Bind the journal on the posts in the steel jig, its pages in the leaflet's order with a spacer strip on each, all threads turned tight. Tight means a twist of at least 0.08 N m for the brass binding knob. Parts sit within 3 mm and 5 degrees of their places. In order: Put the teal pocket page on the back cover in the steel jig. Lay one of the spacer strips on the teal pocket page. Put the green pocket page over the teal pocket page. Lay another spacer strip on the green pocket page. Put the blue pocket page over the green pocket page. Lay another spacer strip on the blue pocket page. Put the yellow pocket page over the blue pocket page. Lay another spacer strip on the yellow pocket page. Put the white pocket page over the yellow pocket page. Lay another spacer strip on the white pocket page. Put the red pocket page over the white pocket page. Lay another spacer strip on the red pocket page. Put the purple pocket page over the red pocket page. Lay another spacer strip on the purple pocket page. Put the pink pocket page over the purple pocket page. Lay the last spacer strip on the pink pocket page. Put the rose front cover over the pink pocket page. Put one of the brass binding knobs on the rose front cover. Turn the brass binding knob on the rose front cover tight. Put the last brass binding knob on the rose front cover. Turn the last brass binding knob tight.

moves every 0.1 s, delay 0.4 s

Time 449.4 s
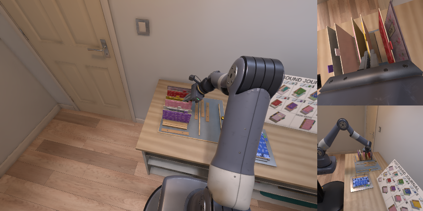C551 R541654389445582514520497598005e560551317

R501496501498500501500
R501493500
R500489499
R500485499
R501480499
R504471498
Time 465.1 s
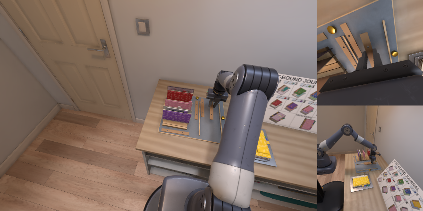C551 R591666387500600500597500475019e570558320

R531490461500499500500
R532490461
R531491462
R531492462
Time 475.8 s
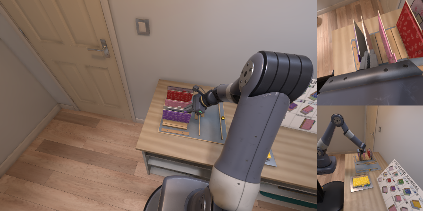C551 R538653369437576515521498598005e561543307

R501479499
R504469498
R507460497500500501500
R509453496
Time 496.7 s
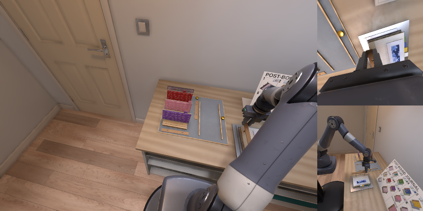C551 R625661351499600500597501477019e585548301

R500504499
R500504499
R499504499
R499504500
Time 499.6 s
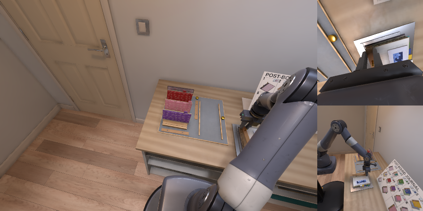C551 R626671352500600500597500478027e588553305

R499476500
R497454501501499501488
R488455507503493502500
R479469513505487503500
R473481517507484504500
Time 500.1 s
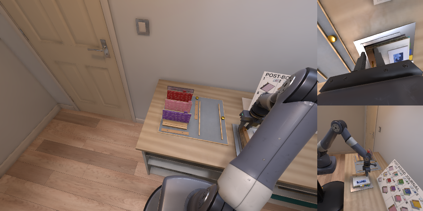C551 R626668351500600500597500477027e587551303

R472488517508483505500
R473492517507483505500
R473492518507483504500
R473492518508484504500
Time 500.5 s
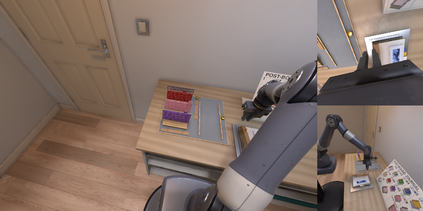C551 R618653357495600507600505494015e580544298

R472491517508484505500
R472491516508483505500
R472491516508483504500
R473491516507484504500
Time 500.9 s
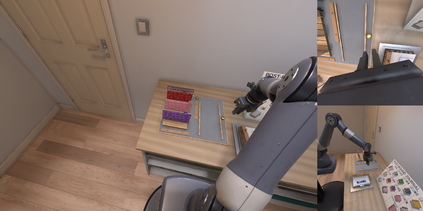C551 R607650364487598515598510517015e578542298

R472491517507483505500
R472491517508483505500
R472491516508483505500
R472491515508483505500
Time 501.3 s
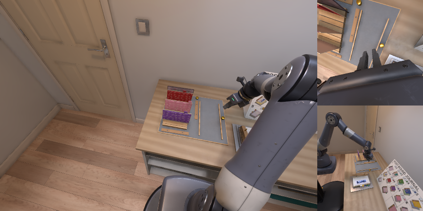C551 R594646372475594522588513546015e574542299

R473491515507484504500
R472491515507484504500
R472492516507483505500
R472492516508483505500
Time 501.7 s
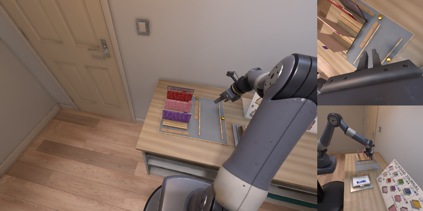C551 R581642380462589524572512568015e572543302

R470493517508483504500
R467495518508484504500
R465499519507484505500
R464504521506486504500
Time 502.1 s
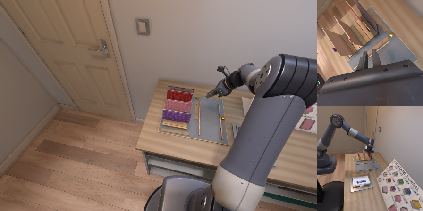C551 R570639386452585523554508584015e570545306

R466508520505489503500
R474507514504492502500
R483504509503495502500
R492501504
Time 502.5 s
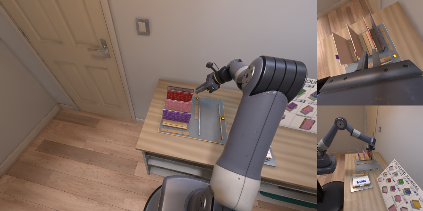C551 R553638396441578518529500596015e566551315

hold
hold
hold
hold
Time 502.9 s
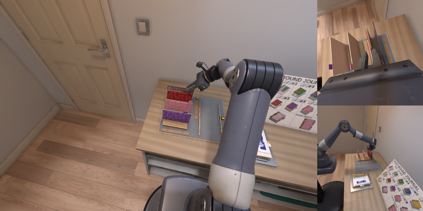C551 R545641401437576516521497598015e564555319

hold
R501499499
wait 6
R499505500
R498513500
R499519500499499500500
R500521500
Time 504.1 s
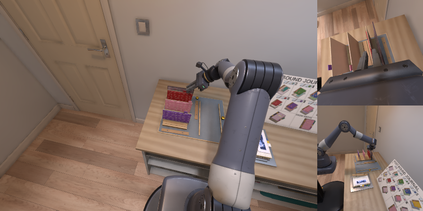C551 R545641401437576516521497598015e564556320

R500518500
R500514499
R500508499
R500504499
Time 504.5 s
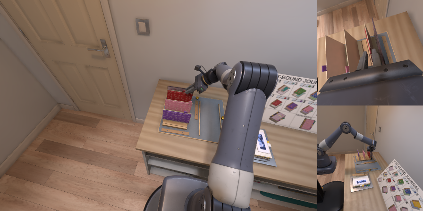C551 R545649402437576514520498598015e564560323

hold
hold
R501499499501500500485
hold
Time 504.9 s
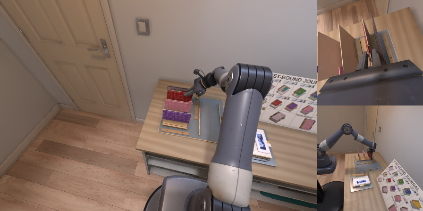C551 R545653402437576515520498598015e565562324

hold
hold
hold
hold
R500498500499500501500
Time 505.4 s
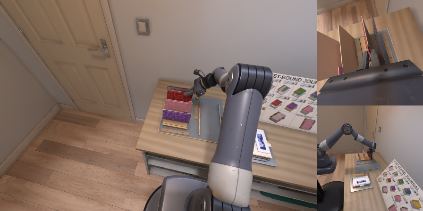C551 R545653402437576515520497598006e565561324

R500496501498500501500
R501492500
R500488499
R500484499
R501479499
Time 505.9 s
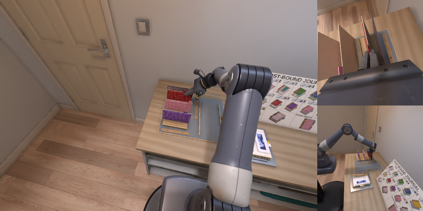C551 R545653402436576514520499598005e565562324

R504469498
R507459497
R509452496
R511449495
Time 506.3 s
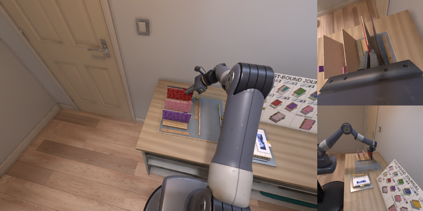C551 R545646402436576514520499598005e565559323

R514449494499501501500
R517453491498503503500
R522468483496506507500
R527488476494510510500
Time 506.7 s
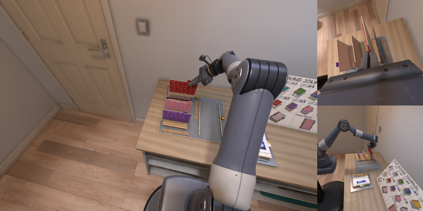C551 R549626401436576514520499598005e565552316

R529499472493512512500
R528504472492511512500
R527506473492511512500
R528507473492512512500
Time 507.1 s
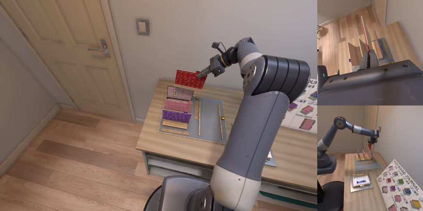C551 R558613395431571516529507595005e569547309

R527506473492511511500
R527506473492511511500
R527506474493512512500
R528506474493512512500
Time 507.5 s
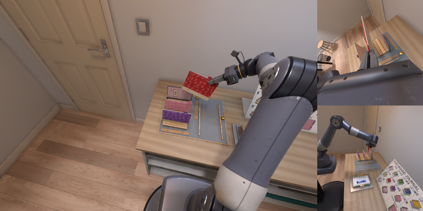C551 R569615385423561521542522588005e575546305

R528507474492511511500
R528507474492511512500
R528507474493512512500
R528508474493512511500
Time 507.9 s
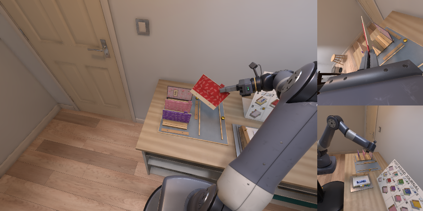C551 R581618373418549529551540576005e583546300

R528508475493511511500
R528509475492511512500
R529510474492512512500
R528510475493511511500
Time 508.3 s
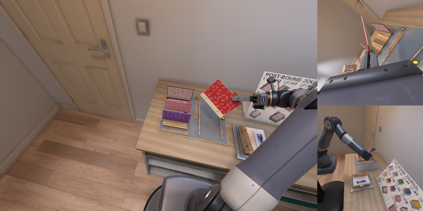C551 R594621362416538539555558561005e592548295

R529512474493511512500
R528513475493511512500
R529514474492512512500
R529515475492512511500
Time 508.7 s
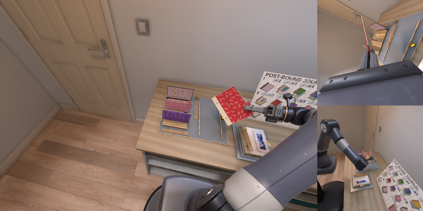C551 R609626350419527551551575541005e603552287

R529516475492512511500
R529517475492512512500
R529518475493512512500
R529519475493511511500
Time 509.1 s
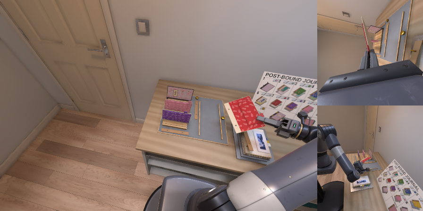C551 R621632339424520562542588523005e613559280

R527517478493510510500
R523515481494510509500
R516511486496507506500
R511508490497505504500
